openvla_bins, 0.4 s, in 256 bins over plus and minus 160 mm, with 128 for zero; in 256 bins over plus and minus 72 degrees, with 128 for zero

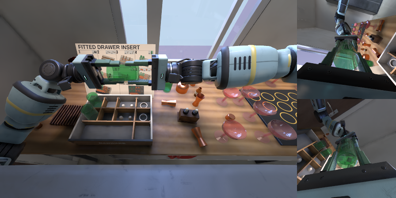R -62 -89 342, -100 0 2, -1 -80 -61, 55. L -104 -91 345, 100 0 0, 0 62 78, 61. Base. Head 0 52. Camera 493, 0 -62 -79

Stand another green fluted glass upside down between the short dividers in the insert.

128 128 128 128 128 128 103 128 129 128 128 128 128 183 128 128 128 128 128
